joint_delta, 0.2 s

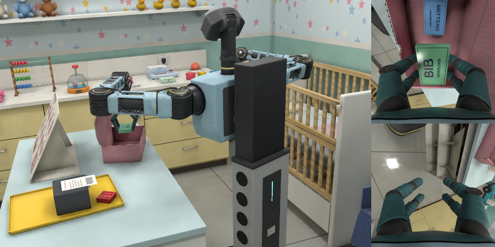R joints 78 95 -66 121 -62 78 135, 395 -301 994, 18 47 -86, 29 81 50, 37, tips 19 -27 131, 19 27 131, -19 27 131, -19 -27 131. L joints 95 52 -91 100 -87 93 100, 488 228 930, 0 0 -100, 62 78 0, 52, tips 19 33 130, 19 -35 131, -19 -34 131, -19 34 131. Torso joints 630. Base. Camera -951 1014 1481, 74 -59 -32, -63 -77 -5

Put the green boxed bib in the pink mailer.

R500499500499500501500499t500500500i500500500m500500500r500500501 L484497492495486480497485t500487497i500520496m500520495r500481495 B500500500
